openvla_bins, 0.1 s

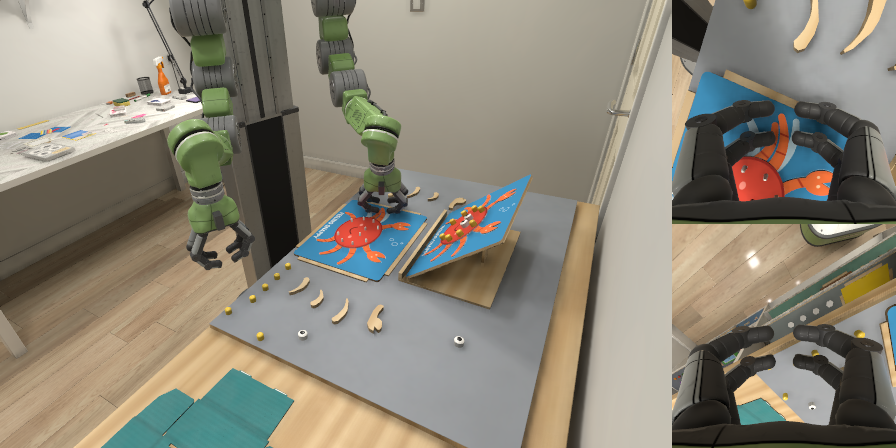R -232 76 865, 7 85 53, 87 -31 39, 19, tips 18 -17 130, 18 17 130, -18 17 131, -18 -18 131. L 128 -43 1115, 11 62 77, 99 3 -16, 19, tips 18 18 130, 18 -17 131, -18 -17 129, -18 17 130. Base. Camera 580, -6 -85 -53

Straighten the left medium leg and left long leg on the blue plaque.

128 128 128 128 128 128 37 128 128 128 128 128 128 128 128 128 128 128 128 128 128 128 128 128 128 19 128 127 128 128 129 128 128 128 127 128 127 128 128 128 128
